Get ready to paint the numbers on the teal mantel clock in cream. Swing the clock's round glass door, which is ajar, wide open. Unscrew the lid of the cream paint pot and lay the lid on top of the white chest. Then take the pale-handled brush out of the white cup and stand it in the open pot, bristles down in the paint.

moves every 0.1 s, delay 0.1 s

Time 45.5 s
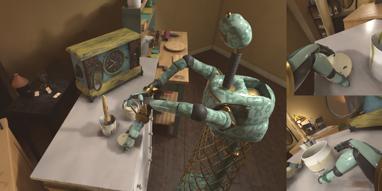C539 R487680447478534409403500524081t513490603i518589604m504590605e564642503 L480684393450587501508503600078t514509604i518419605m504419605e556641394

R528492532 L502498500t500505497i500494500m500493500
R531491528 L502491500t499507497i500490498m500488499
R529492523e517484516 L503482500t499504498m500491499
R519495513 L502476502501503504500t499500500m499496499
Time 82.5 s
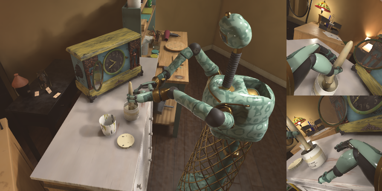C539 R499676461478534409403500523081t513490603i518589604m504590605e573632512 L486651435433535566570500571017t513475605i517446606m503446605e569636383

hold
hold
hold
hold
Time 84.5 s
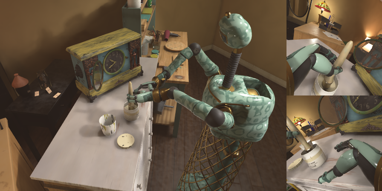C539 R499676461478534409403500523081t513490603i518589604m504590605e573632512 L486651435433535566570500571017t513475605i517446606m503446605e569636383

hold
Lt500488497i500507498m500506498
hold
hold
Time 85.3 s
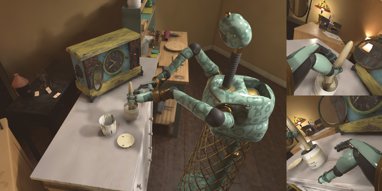C539 R499676461478534409403500523081t513490603i518589604m504590605e573632512 L486651435433535566570500571017t513476605i518446606m503446605e569636383

hold
hold
hold
hold
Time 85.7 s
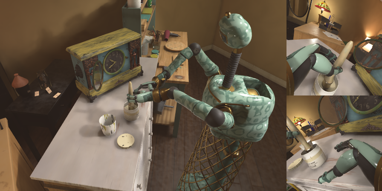C539 R499676461478534409403500523081t513490603i518589604m504590605e573632512 L486651435433535566570500571017t513476605i518446606m503446605e569636383

Lt500489497i500506498m500505498
Lt500495499i500503499m500502499
Lt500501500i500499500m500499500
Lt500502500i500498500m500498500
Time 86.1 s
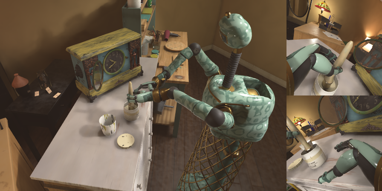C539 R499676461478534409403500523081t513490603i518589604m504590605e573632512 L486652435433535566570500571018t513476605i518446606m503446605e569636383

Lt500503500i500497500m500497500
Lt500504500i500496500m500496500
Lt500509500i500491500m500491500
Lt500515500i500485500m500484500
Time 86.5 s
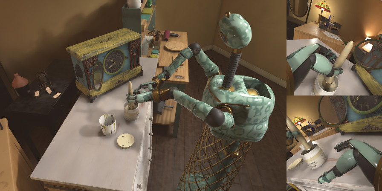C539 R499676461478534409403500523081t513490603i518589604m504590605e573631512 L486652435433535566570500571026t513480605i518442606m503442606e569636383

Lt500521500i500479500m500479500
Lt500517499
Lt500510499
hold
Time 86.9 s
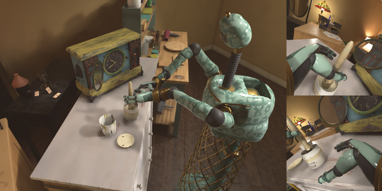C539 R499676461478534409403500523081t513490603i518589604m504590605e573631512 L486652435433535566570500571063t513498605i518422606m503423606e569636383

hold
hold
hold
L502500500
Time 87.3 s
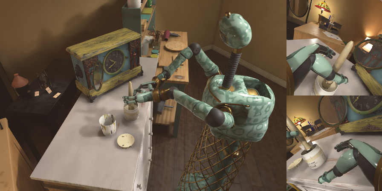C539 R499676461478534409403500523081t513490603i518589604m504590605e573631512 L486652435433535566570500571070t513502604i518420606m503420606e569636383

hold
hold
L503499501
L505500499
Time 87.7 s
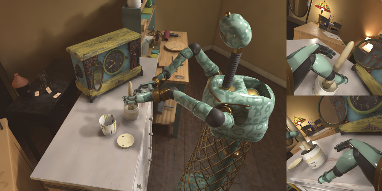C539 R499676461478534409403500523081t513490603i518589604m504590605e573631512 L486652435433535566570500571070t513502604i518420606m503420606e569637382

L507500496
L511499491
L516499487e505513483
L521497485e506519478
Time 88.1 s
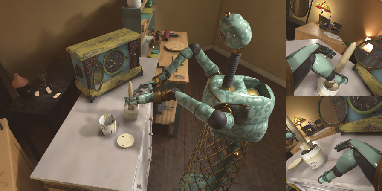C539 R499676461478534409403500523081t513490603i518589604m504590605e573631512 L488652432433535566570500571070t513502604i518420606m503420606e571637380

L526493483e509521478
L531488481e511524478
L534486480e511526479
L531487483e509523484
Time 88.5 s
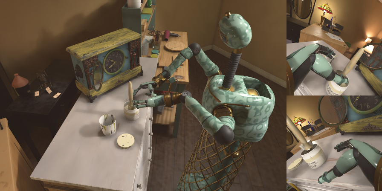C539 R499676461478534409403500523081t513490603i518589604m504590605e573631512 L501648423433534566570500572070t513502604i518420606m503420606e578650367

L524490488e506517490
L514494494
hold
hold
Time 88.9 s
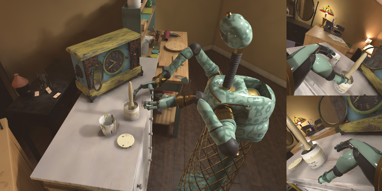C539 R499676461478534409403500523081t513490603i518589604m504590605e573632513 L509644418433535566570500572070t513502604i518420606m503420606e580655364

hold
hold
L503499500
hold
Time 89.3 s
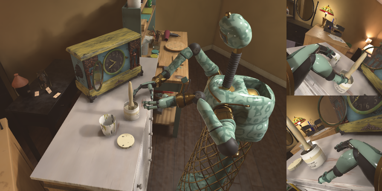C539 R499676461478534409403500523081t513490603i518589604m504590605e573632512 L509644418433535565570500571070t513502604i518420606m503420606e580655364

hold
hold
hold
hold
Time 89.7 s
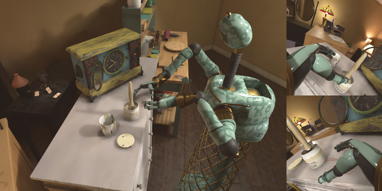C539 R499676461478534409403500523081t513490603i518589604m504590605e573632512 L509644418433535566570500571070t513502604i518420606m503420606e580655364

hold
hold
hold
hold
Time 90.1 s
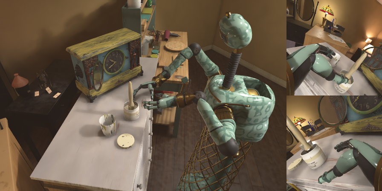C539 R499676461478534409403500523081t513490603i518589604m504590605e573632512 L509644418433535566570500571070t513502604i518420606m503420606e580655364

hold
hold
hold
hold
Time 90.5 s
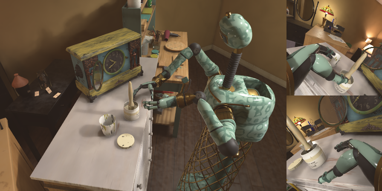C539 R499676461478534409403500523081t513490603i518589604m504590605e573632512 L509644418433535566570500571070t513502604i518420606m503420606e580655364

hold
hold
hold
hold
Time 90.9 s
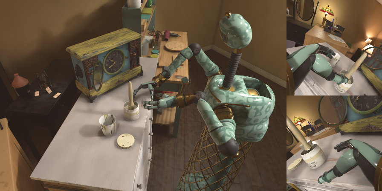C539 R499676461478534409403500523081t513490603i518589604m504590605e573632512 L509644418433535566570500571070t513502604i518420606m503420606e580655364

hold
hold
hold
hold
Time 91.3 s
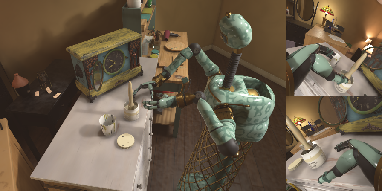C539 R499676461478534409403500523081t513490603i518589604m504590605e573632512 L509644418433535566570500571070t513502604i518420606m503420606e580655364

hold
hold
hold
hold
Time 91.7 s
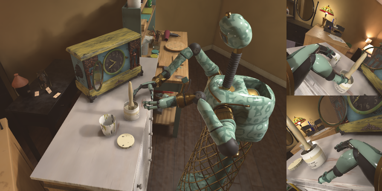C539 R499676461478534409403500523081t513490603i518589604m504590605e573632512 L509644418433535566570500571070t513502604i518420606m503420606e580655364

hold
hold
hold
hold
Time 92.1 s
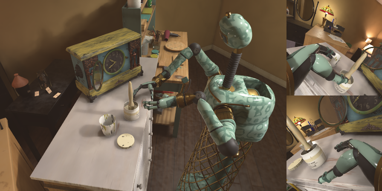C539 R499676461478534409403500523081t513490603i518589604m504590605e573632512 L509644418433535566570500571070t513502604i518420606m503420606e580655364

hold
hold
hold
hold
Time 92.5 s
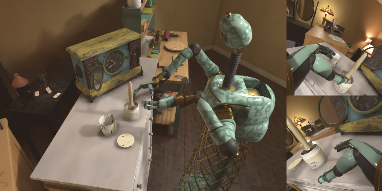C539 R499676461478534409403500523081t513490603i518589604m504590605e573632512 L509644418433535566570500571070t513502604i518420606m503420606e580655364

hold
hold
hold
hold
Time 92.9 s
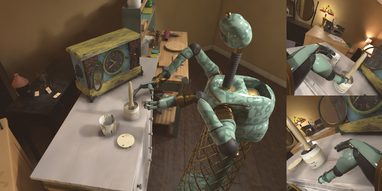C539 R499676461478534409403500523081t513490603i518589604m504590605e573632512 L509644418433535566570500571070t513502604i518420606m503420606e580655364

hold
hold
hold
hold
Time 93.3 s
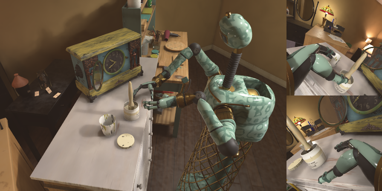C539 R499676461478534409403500523081t513490603i518589604m504590605e573632512 L509644418433535566570500571070t513502604i518420606m503420606e580655364

hold
hold
hold
hold
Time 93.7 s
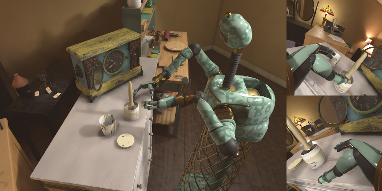C539 R499676461478534409403500523081t513490603i518589604m504590605e573632512 L509644418433535566570500571070t513502604i518420606m503420606e580655364

hold
hold
hold
hold
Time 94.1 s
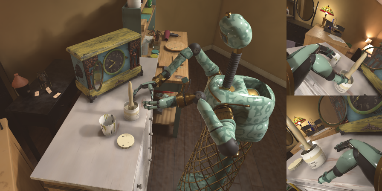C539 R499676461478534409403500523081t513490603i518589604m504590605e573632512 L509644418433535566570500571070t513502604i518420606m503420606e580655364

hold
hold
hold
hold
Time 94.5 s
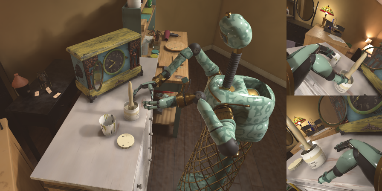C539 R499676461478534409403500523081t513490603i518589604m504590605e573632512 L509644418433535566570500571070t513502604i518420606m503420606e580655364

hold
hold
hold
hold
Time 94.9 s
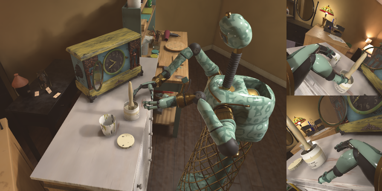C539 R499676461478534409403500523081t513490603i518589604m504590605e573632512 L509644418433535566570500571070t513502604i518420606m503420606e580655364

hold
hold
hold
hold
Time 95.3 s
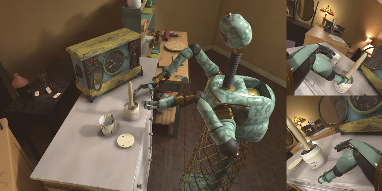C539 R499676461478534409403500523081t513490603i518589604m504590605e573632512 L509644418433535566570500571070t513502604i518420606m503420606e580655364

hold
hold
hold
hold
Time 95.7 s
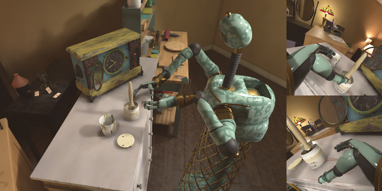C539 R499676461478534409403500523081t513490603i518589604m504590605e573632512 L509644418433535566570500571070t513502604i518420606m503420606e580655364

hold
hold
hold
hold
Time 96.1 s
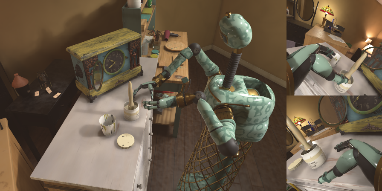C539 R499676461478534409403500523081t513490603i518589604m504590605e573632512 L509644418433535566570500571070t513502604i518420606m503420606e580655364

hold
hold
hold
hold
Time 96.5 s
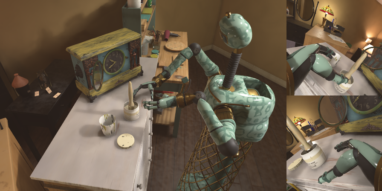C539 R499676461478534409403500523081t513490603i518589604m504590605e573632512 L509644418433535566570500571070t513502604i518420606m503420606e580655364

hold
hold
hold
hold
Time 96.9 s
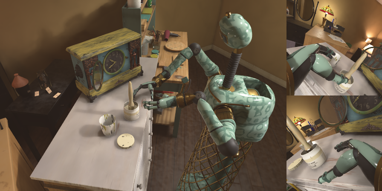C539 R499676461478534409403500523081t513490603i518589604m504590605e573632512 L509644418433535566570500571070t513502604i518420606m503420606e580655364

hold
hold
hold
hold
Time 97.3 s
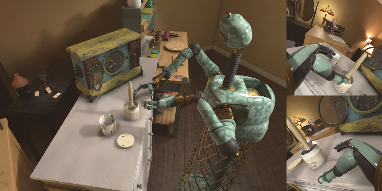C539 R499676461478534409403500523081t513490603i518589604m504590605e573632512 L509644418433535566570500571070t513502604i518420606m503420606e580655364

hold
hold
hold
hold
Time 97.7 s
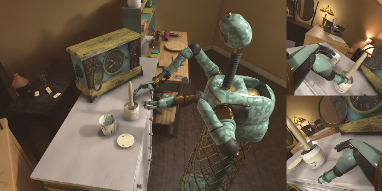C539 R499676461478534409403500523081t513490603i518589604m504590605e573632512 L509644418433535566570500571070t513502604i518420606m503420606e580655364

hold
hold
hold
hold
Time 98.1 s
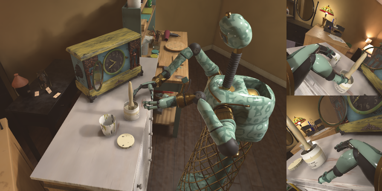C539 R499676461478534409403500523081t513490603i518589604m504590605e573632512 L509644418433535566570500571070t513502604i518420606m503420606e580655364

hold
hold
hold
hold
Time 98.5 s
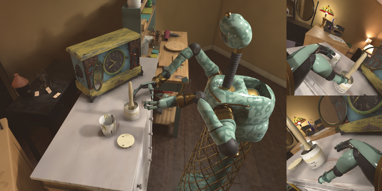C539 R499676461478534409403500523081t513490603i518589604m504590605e573632512 L509644418433535566570500571070t513502604i518420606m503420606e580655364

hold
hold
hold
hold
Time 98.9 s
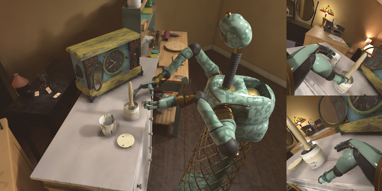C539 R499676461478534409403500523081t513490603i518589604m504590605e573632512 L509644418433535566570500571070t513502604i518420606m503420606e580655364

hold
hold
hold
hold
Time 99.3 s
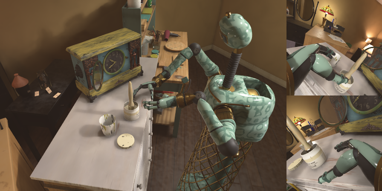C539 R499676461478534409403500523081t513490603i518589604m504590605e573632512 L509644418433535566570500571070t513502604i518420606m503420606e580655364

hold
hold
hold
hold
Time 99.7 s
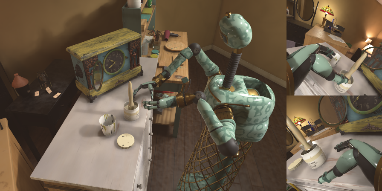C539 R499676461478534409403500523081t513490603i518589604m504590605e573632512 L509644418433535566570500571070t513502604i518420606m503420606e580655364

hold
hold
hold
hold
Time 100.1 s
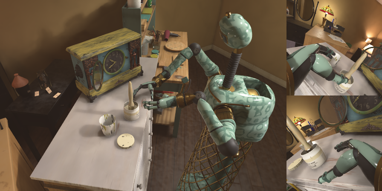C539 R499676461478534409403500523081t513490603i518589604m504590605e573632512 L509644418433535566570500571070t513502604i518420606m503420606e580655364

hold
hold
hold
hold
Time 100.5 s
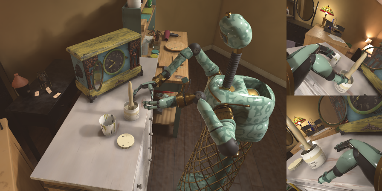C539 R499676461478534409403500523081t513490603i518589604m504590605e573632512 L509644418433535566570500571070t513502604i518420606m503420606e580655364

hold
hold
hold
hold
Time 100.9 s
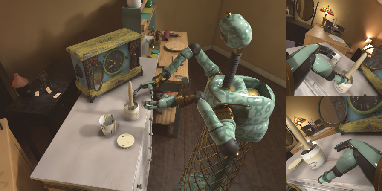C539 R499676461478534409403500523081t513490603i518589604m504590605e573632512 L509644418433535566570500571070t513502604i518420606m503420606e580655364

hold
hold
hold
hold
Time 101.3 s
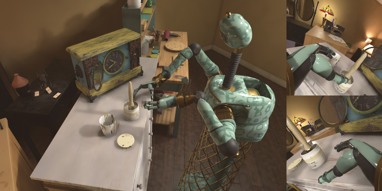C539 R499676461478534409403500523081t513490603i518589604m504590605e573632512 L509644418433535566570500571070t513502604i518420606m503420606e580655364

hold
hold
